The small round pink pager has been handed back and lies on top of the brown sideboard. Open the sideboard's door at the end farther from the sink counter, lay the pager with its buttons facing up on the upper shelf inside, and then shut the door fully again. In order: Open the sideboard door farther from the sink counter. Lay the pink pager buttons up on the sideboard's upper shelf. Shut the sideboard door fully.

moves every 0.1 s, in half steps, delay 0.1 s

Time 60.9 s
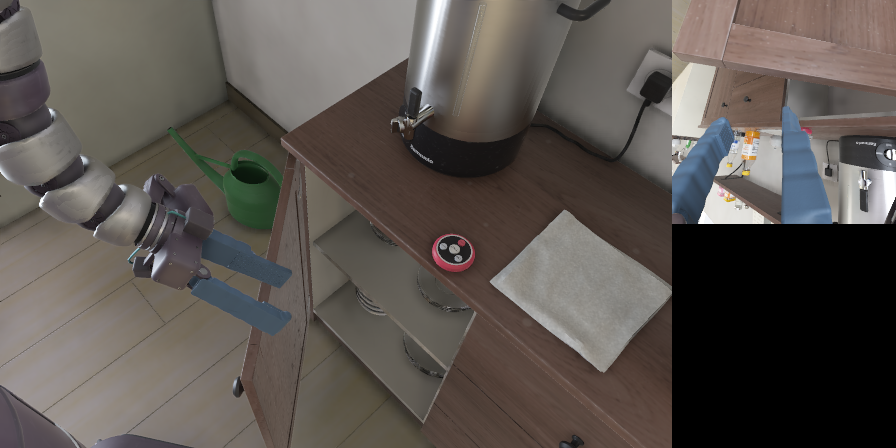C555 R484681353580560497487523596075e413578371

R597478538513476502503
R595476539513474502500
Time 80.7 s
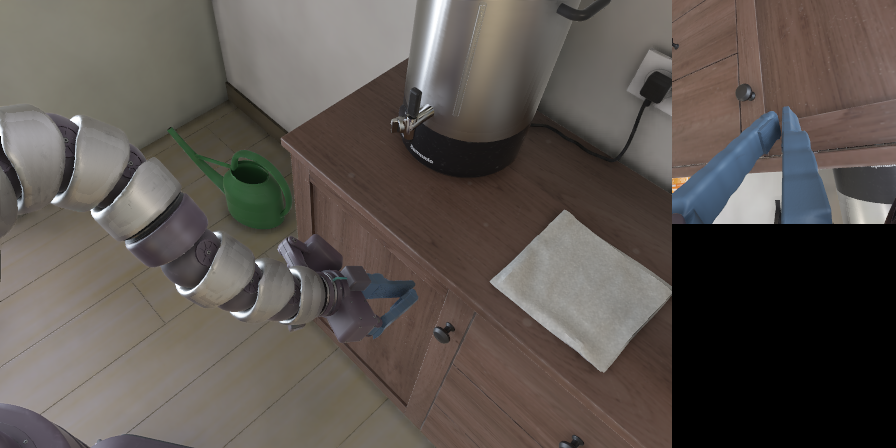C555 R533706362572560536455500589006e439615347

R512496507501492498500
R512494507501492498500
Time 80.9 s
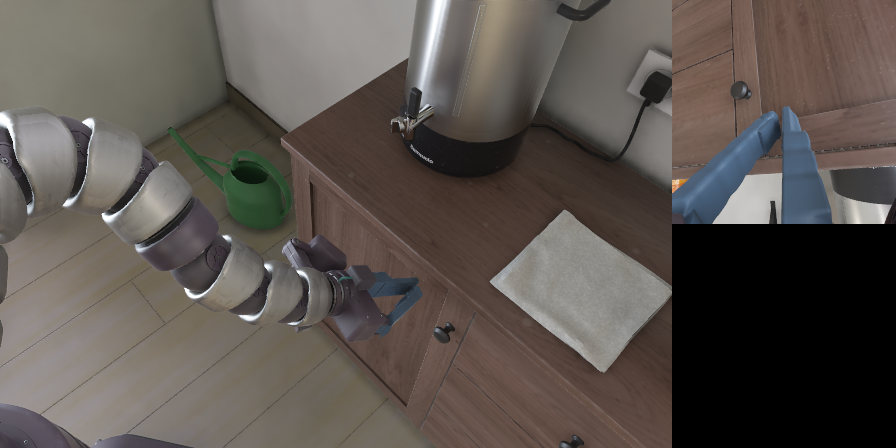C555 R534706363571559539452500588006e442614346

R510496507501492498500
Re518498493
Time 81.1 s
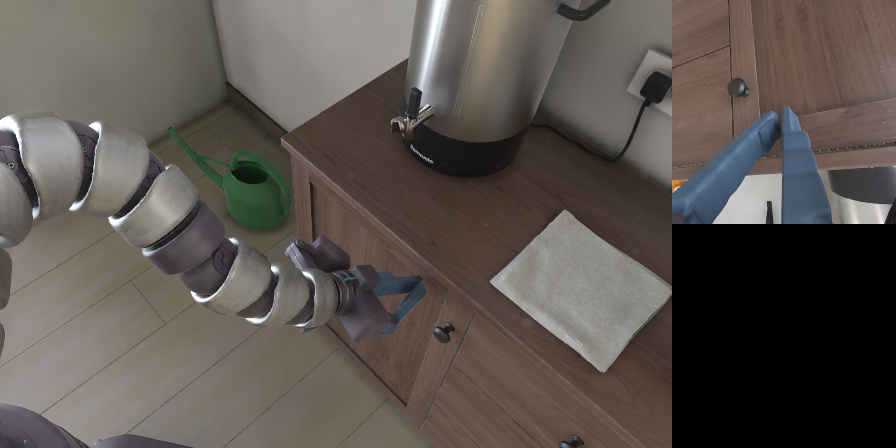C555 R536706364570559541450500586006e444615344

R499496502501498498500
hold
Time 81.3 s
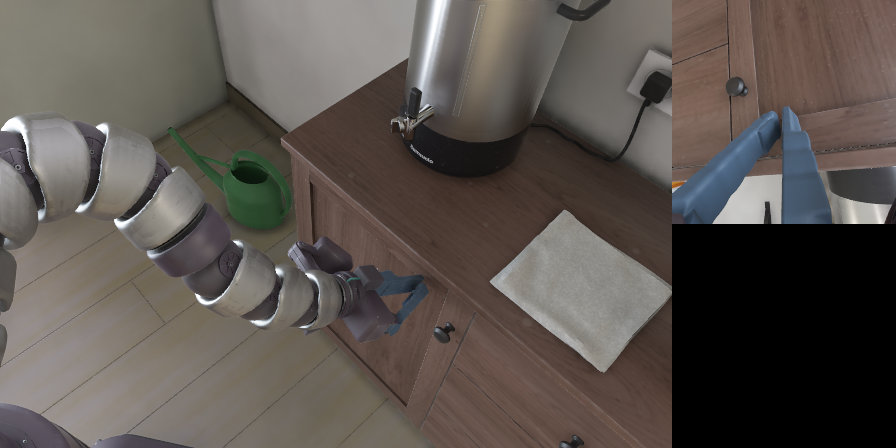C555 R536706364570559541449500586006e446614344

hold
hold
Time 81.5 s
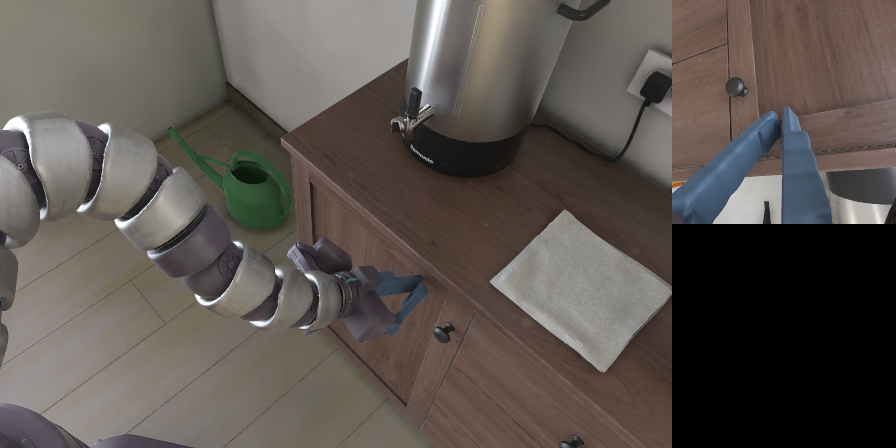C555 R536706364570558542448500586006e446615344

hold
R486496489500500500512
R471496476499500502540
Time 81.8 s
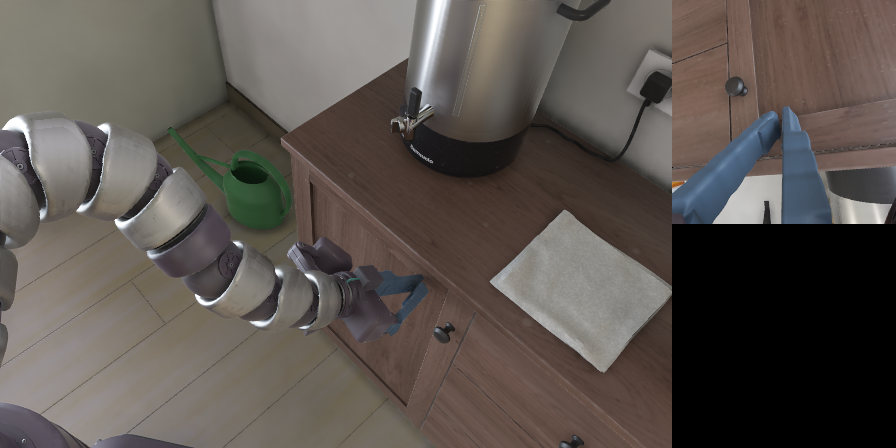C555 R536706364570558542448500586006e446615344

R457496460495500506540
R451498453493500512540
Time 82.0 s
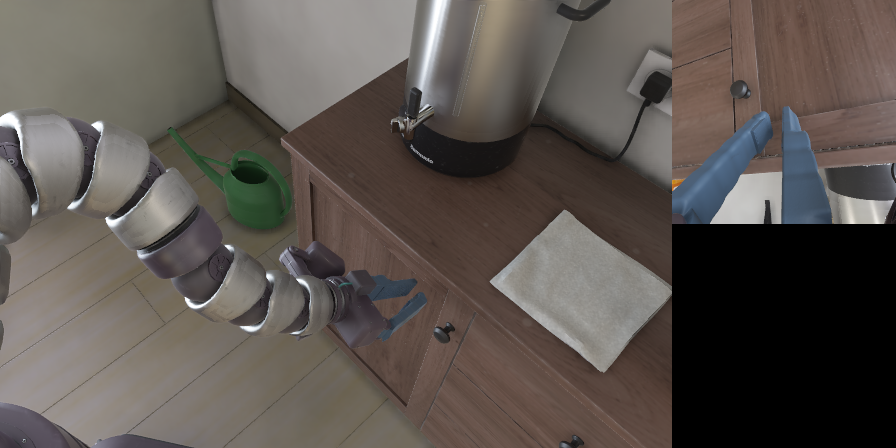C555 R532706361569559541448500586026e444614344

R456500459494500511540
R467502470496500509528
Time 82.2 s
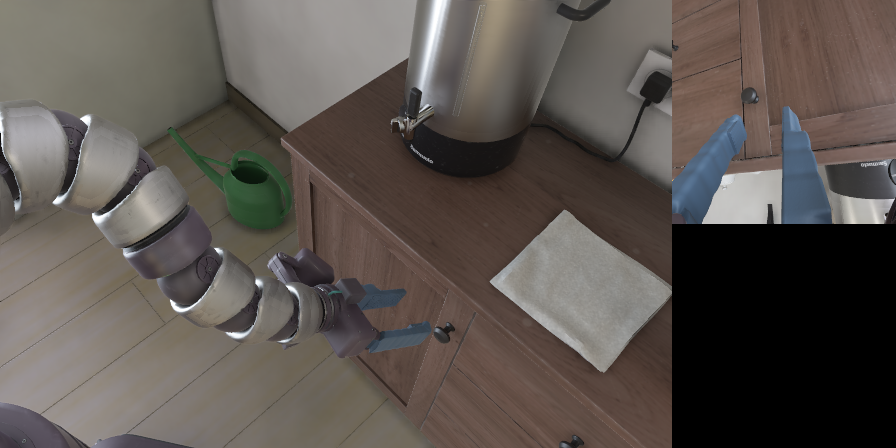C555 R527706356566563540448500586065e443611342

R482500487
hold
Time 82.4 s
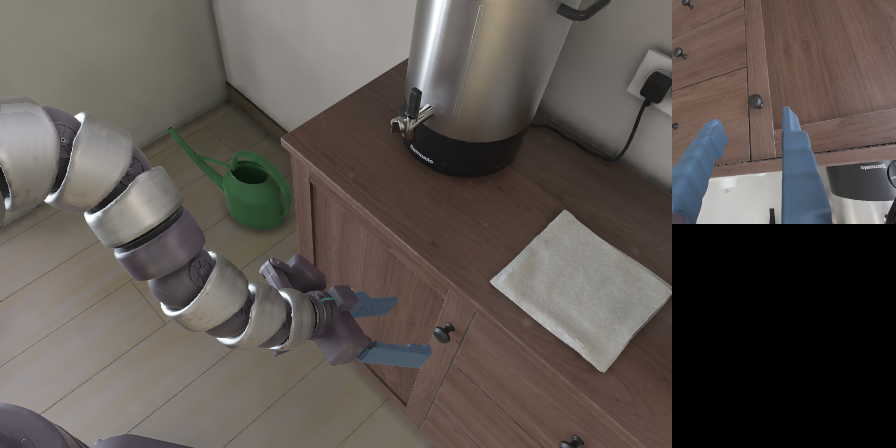C555 R524707353565565539448500586085e442609341

hold
hold
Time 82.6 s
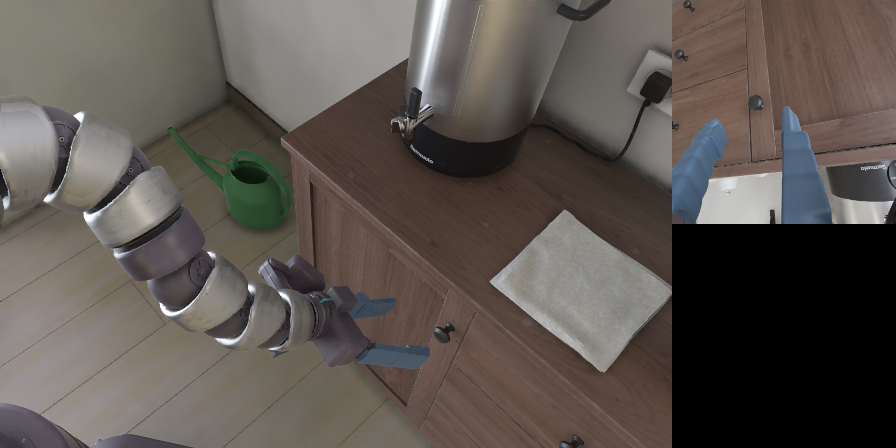C555 R524707353564566539448500585085e442609341

hold
hold
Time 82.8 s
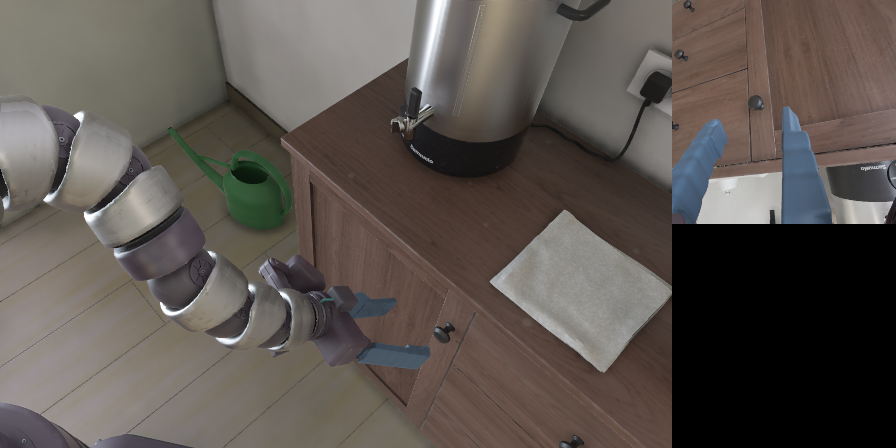C555 R524707353564566539448500585085e442608341

hold
hold
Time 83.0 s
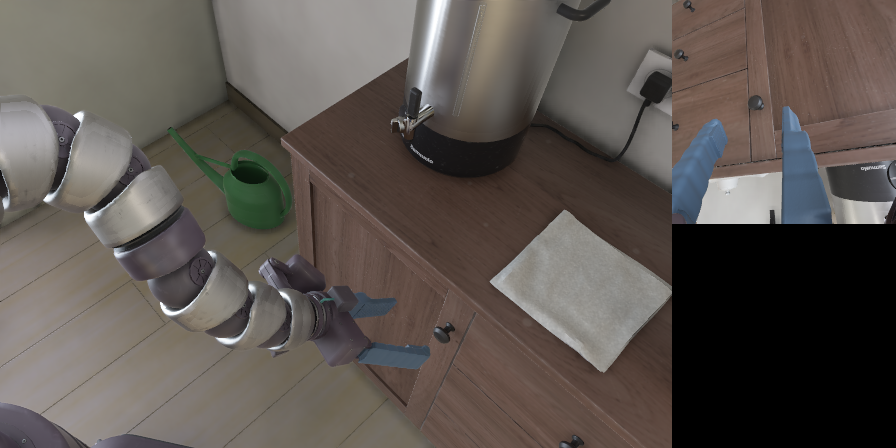C555 R524707353564566539448500585085e442608341

hold
hold
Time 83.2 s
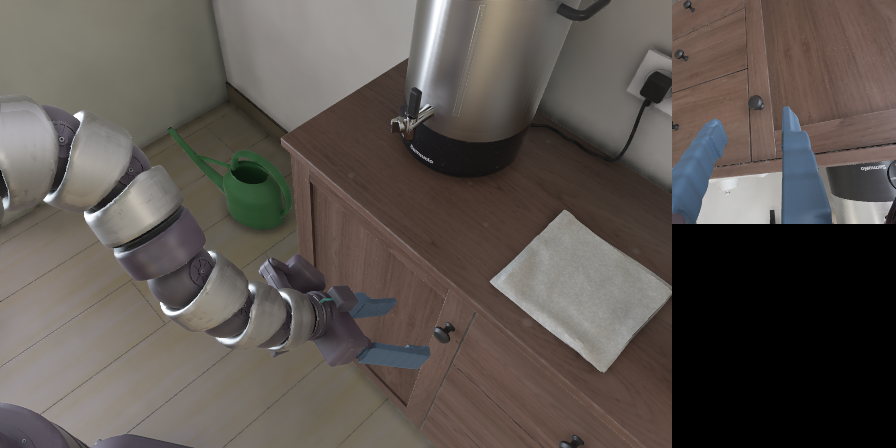C555 R524707353564566539448500585085e442608341

done
